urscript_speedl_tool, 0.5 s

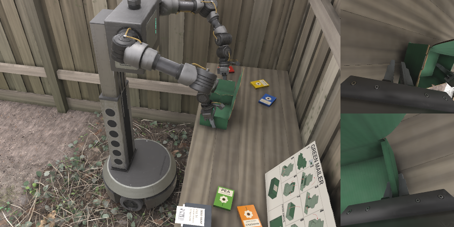R 256 1129 1234, 34 94 -11, -30 0 -95, 9. L 357 1078 1549, 8 88 -47, -26 -43 -86, 15. Base. Camera 1948, 0 65 76, 100 -1 0

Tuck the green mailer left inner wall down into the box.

speedl(in_tool([0.000, 0.000, 0.000, 0.00, 0.00, 0.00]), a=5) # right
rq_move(255) # right
speedl(in_tool([-0.004, 0.089, 0.015, -0.50, 0.00, -0.11]), a=5) # left
rq_move(220) # left
set_base([0.000, 0.000, 0.000])
